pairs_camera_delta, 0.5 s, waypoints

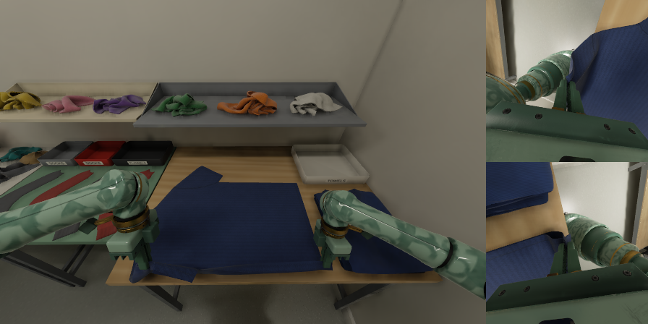R 259 313 508, 0 94 33, 0 33 -94, 4. L -247 253 411, 1 94 34, 0 -34 94, 4. Base. Head 0 40. Camera 640, 0 -76 -64

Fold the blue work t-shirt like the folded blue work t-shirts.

R: position x=+1 y=-14 z=+15 rotation rx=-5.3 ry=+0.0 rz=+0.0 grip=-4 | L: position x=+2 y=-56 z=+50 rotation rx=+0.3 ry=-0.1 rz=+0.0 grip=-4
